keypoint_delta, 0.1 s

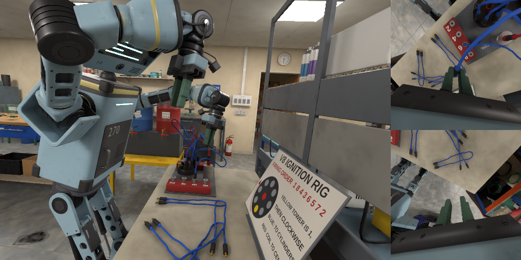R -47 13 516, -20 97 -16, 64 0 -77, 21. L 68 197 868, -22 97 -14, 76 26 60, 13. Base. Camera 455, 1 16 99, 100 -5 0

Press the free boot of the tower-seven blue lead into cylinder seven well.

R500500500 L515493524483495490506501502 B500500500
